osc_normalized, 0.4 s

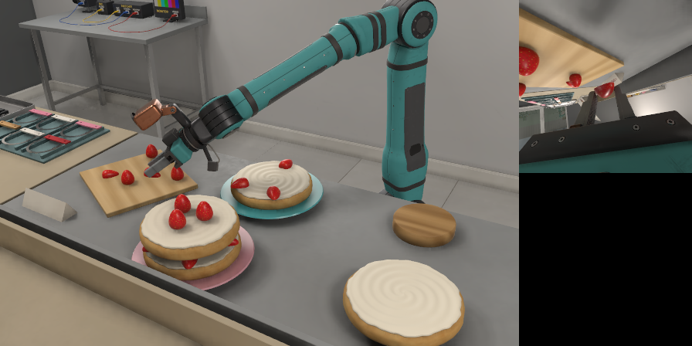R 496 -582 105, 23 -79 -57, 96 28 0, 32. Camera 1494 57 699, -83 -30 -48, -31 95 -5

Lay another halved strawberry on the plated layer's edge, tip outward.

[-0.164, 0.556, 0.085, 0.005, -0.002, 0.110, 0.44]
